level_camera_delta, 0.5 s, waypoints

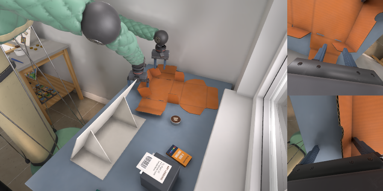R -59 683 894, -4 100 1, 97 4 -22, 110. L 91 605 1025, -1 100 0, -98 -1 21, 51. Base. Camera 700, -2 64 77, 100 4 0

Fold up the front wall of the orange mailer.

R513496496500499502445 L506523499500500498501 B500500500
